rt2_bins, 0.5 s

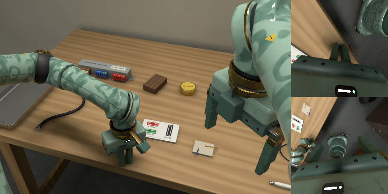R 502 -154 314, 0 0 -100, 0 -100 0, 110. L 435 133 12, 0 1 -100, -99 12 0, 11. Camera 189 -368 692, 41 66 -63, 85 -53 0

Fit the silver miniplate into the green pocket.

0 128 128 128 128 128 128 0 121 130 129 128 128 94 230
